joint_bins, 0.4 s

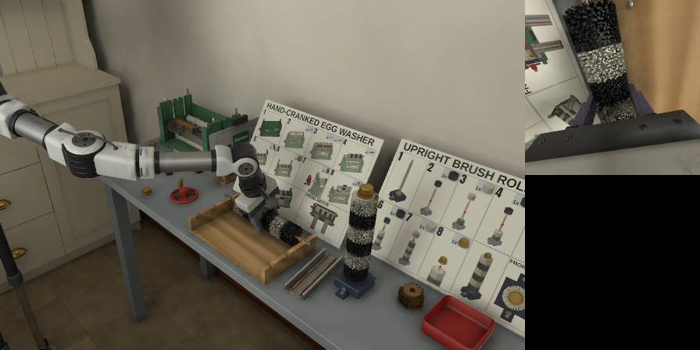R joints 52 77 -81 44 -94 70 53, 901 -312 818, 30 14 -94, -85 -41 -34, 54. Torso joints 657. Base. Camera 572 -1267 1529, 27 83 -49, 95 -32 0

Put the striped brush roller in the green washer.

134 135 129 140 130 136 135 86 128 128 128 128
